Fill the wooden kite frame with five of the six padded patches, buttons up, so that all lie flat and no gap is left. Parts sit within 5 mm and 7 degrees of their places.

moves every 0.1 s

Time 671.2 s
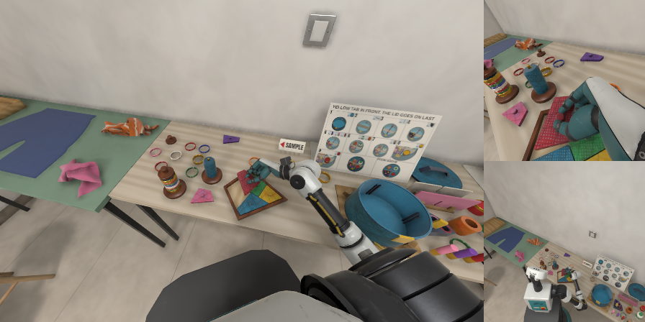C549 R507635338427564476469500595005t515530625i516557626m507543569r490541562l478539556e583624255 E482547

R469514482503490490500
R478520486502493493500
R488521492
R497515498
R500507499
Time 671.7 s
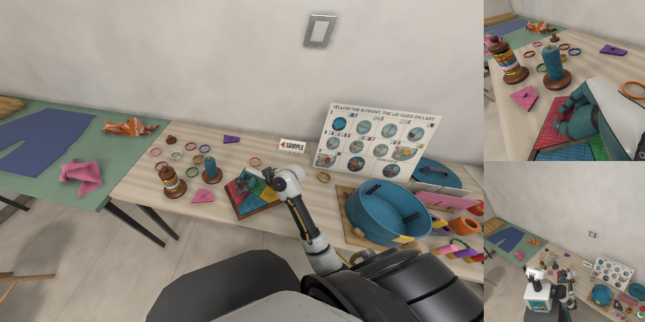C549 R499644333437572472459500591005t515530625i516557626m507543569r490541562l478539556e564633251 E482547

R500501500
hold
hold
hold
hold
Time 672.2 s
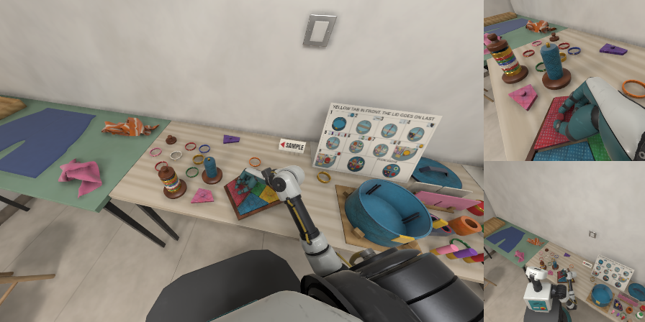C549 R499645333437572472460500591005t515530625i516557626m507543569r490541562l478539556e563633251 E482547

R500500499499501500500
R500501498498502500500
R499502498
R499503499
R499505500
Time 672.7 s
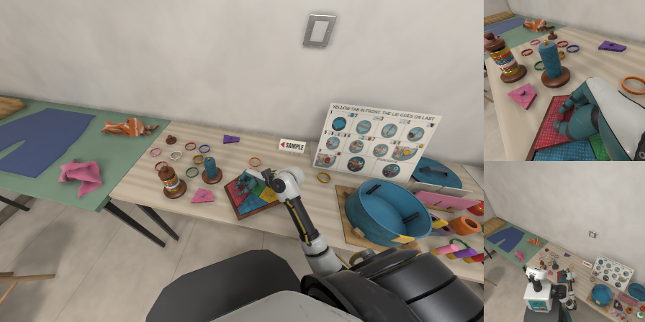C549 R499646333436571471461502592005t515530625i516557626m507543569r490541562l478539556e563634250 E482547

R499507500
R499506500
R499505499
hold
hold
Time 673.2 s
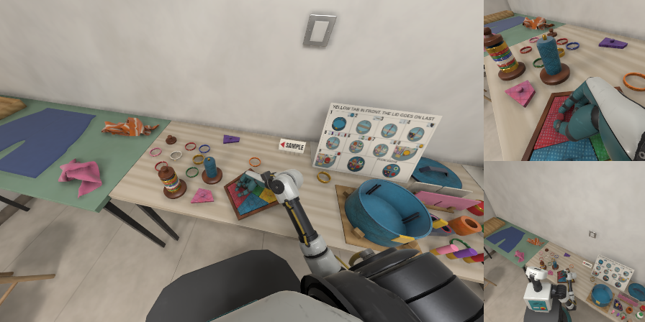C549 R499649333436571471461502592005t515530625i516557626m507543569r490541562l478539556e562634249 E482547

hold
R499499500t501503499i500496499
Rt500501500i500499500
Rt500499500i500501500
Rt500497500i500503500
Rt500495500i500505500
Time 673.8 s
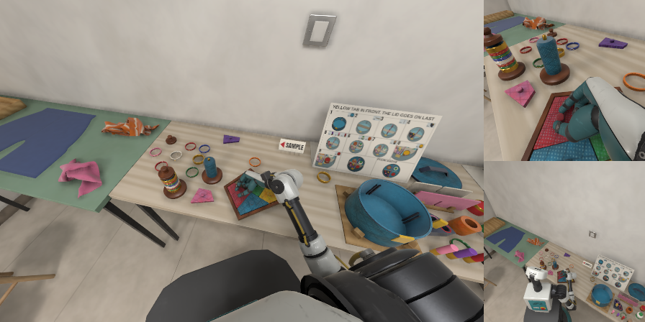C549 R499649333436571471461502592009t516527625i516559626m507543569r490541562l478539556e562634249 E482547

Rt500491500i499515499m500500502r500500502l500500502
Rt500496500i499513499r500499503
Rt500500499i499511498m500500502r500499503
Rm500500502l501500502
Ri500499500m500500503r500500502
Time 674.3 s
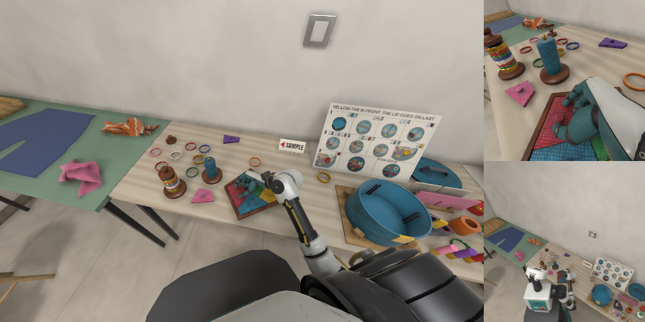C549 R499649333436571471461502592020t516523624i515574624m507543572r490540565l479539559e562634249 E482547

Ri500497501r500500501
Ri500496501
hold
Ri500497500
hold
Rt499501501
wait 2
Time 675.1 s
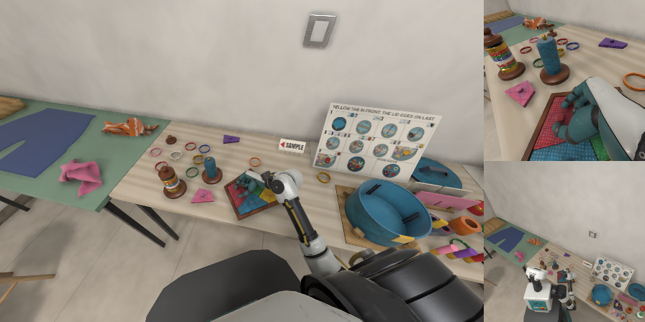C549 R499649333436571471461502592017t515524625i515569626m507543574r490540566l479539559e562634249 E482547

hold
Ri499500500
R499495499t500492500i499508500
R499489499i499510500
R499482505500502501500i500507500
R499478515500506503500
